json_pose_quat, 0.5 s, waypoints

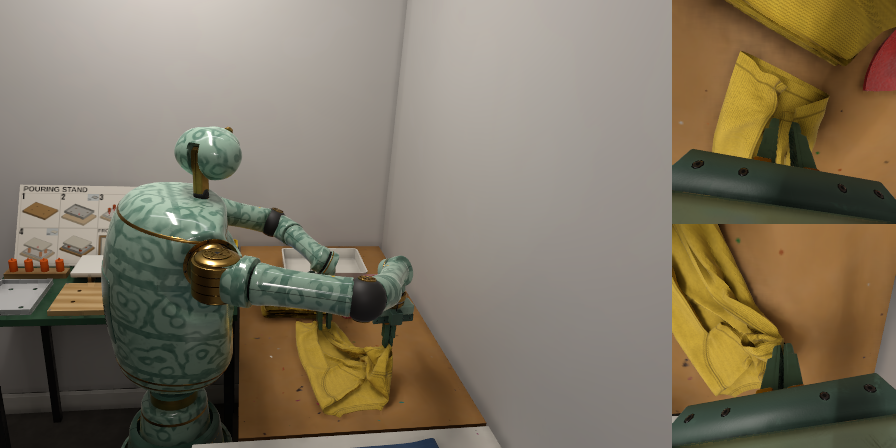R 540 -184 99, 0 0 -100, 99 -11 0, 3. L 447 42 37, 4 -3 -100, 100 -5 5, 16. Base. Camera -102 -1266 878, 37 86 -34, 93 -37 7
{"right": {"position": [0.540, -0.184, 0.099], "rotation": [0.000, 0.746, 0.666, 0.001], "gripper": 0.003}, "left": {"position": [0.447, 0.042, 0.037], "rotation": [0.027, 0.725, 0.688, 0.004], "gripper": 0.016}, "base": [0.000, 0.000, 0.000]}

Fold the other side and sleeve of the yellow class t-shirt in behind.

{"right": {"rotation": [0.001, 0.746, 0.666, 0.001], "gripper": 0.000}, "left": {"position": [0.447, 0.041, 0.021], "rotation": [0.028, 0.724, 0.689, 0.004]}, "base": [0.000, 0.000, 0.001]}
